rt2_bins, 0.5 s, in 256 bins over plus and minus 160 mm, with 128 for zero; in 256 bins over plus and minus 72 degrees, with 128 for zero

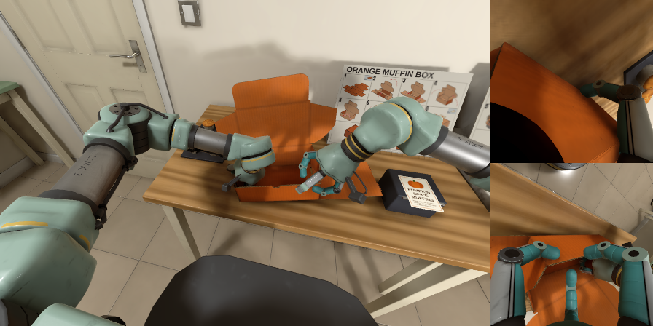R 470 -52 113, 2 46 -89, 4 89 46, 40, tips 0 -27 133, 25 14 133, -24 14 133. L 549 127 8, 42 20 -89, 1 97 23, 13, tips 0 23 134, -5 2 126, -12 -8 131. Base. Head 14 44. Camera 104 19 522, 70 18 -70, 24 -97 0

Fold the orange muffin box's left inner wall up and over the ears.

0 119 129 119 128 128 128 180 128 127 128 128 128 128 128 128 128 128 128 128 128 128 128 255 128 128 128 128 128 128 128 128 128 128 128 128 128 128
